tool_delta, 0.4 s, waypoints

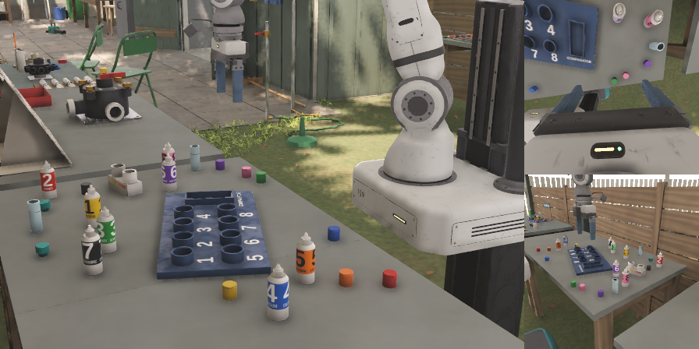R -78 311 1526, 0 100 0, -36 0 93, 110. Base. Camera 1383, 0 32 95, 100 1 0

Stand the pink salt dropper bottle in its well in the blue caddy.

R533536530500500507457 B500500500
